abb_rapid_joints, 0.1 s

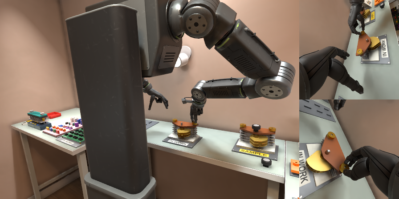R joints 33 42 -76 115 14 -58 50, 407 -75 110, 1 -1 -100, 87 50 0, 13, tips 12 29 103, 22 54 105, 6 56 106, -8 35 53, -18 33 49. L joints 35 58 -66 121 50 -45 5, 402 137 165, 1 0 -100, -57 82 0, 81, tips 13 10 103, 20 -89 104, 5 -90 105, -8 -34 56, -18 -33 50. Torso joints 882. Base. Camera -467 -364 425, 83 53 -20, 52 -85 -8
T_ROB_R: MoveAbsJ [33.4,42.5,-76.1,115.4,14.0,-57.5,50.3], vmax, fine, tool0;
T_ROB_R: g_MoveTo 13.2;
T_ROB_R: Set_thumb [11.9,29.5,103.5];
T_ROB_R: Set_index [22.1,54.3,105.1];
T_ROB_R: Set_middle [5.8,56.3,106.1];
T_ROB_R: Set_ring [-8.4,34.6,52.6];
T_ROB_R: Set_little [-17.7,33.3,48.9];
T_ROB_L: MoveAbsJ [34.6,58.1,-66.0,120.7,50.2,-45.4,5.1], vmax, fine, tool0;
T_ROB_L: g_MoveTo 80.6;
T_ROB_L: Set_thumb [13.0,10.4,103.3];
T_ROB_L: Set_index [20.2,-89.3,104.2];
T_ROB_L: Set_middle [5.4,-89.6,105.5];
T_ROB_L: Set_ring [-8.3,-33.9,55.8];
T_ROB_L: Set_little [-17.6,-32.9,50.0];
Set_torso [881.6];
Set_base [0.0,0.0,0.0];

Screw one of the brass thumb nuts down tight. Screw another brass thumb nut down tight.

T_ROB_R: MoveAbsJ [33.8,42.7,-76.0,116.2,14.8,-58.4,50.0], vmax, fine, tool0;
T_ROB_R: g_MoveTo 33.3;
T_ROB_R: Set_thumb [12.0,12.4,104.9];
T_ROB_R: Set_index [19.3,62.6,104.4];
T_ROB_R: Set_middle [5.7,61.5,104.2];
T_ROB_R: Set_ring [-8.4,34.7,54.4];
T_ROB_R: Set_little [-17.3,33.3,49.2];
T_ROB_L: MoveAbsJ [34.6,58.2,-66.0,120.6,50.4,-45.3,5.0], vmax, fine, tool0;
T_ROB_L: Set_thumb [13.0,10.6,103.5];
T_ROB_L: Set_index [20.1,-89.3,104.5];
T_ROB_L: Set_middle [5.2,-89.6,106.0];
T_ROB_L: Set_little [-17.4,-32.9,50.2];
Set_base [0.1,0.1,0.0];
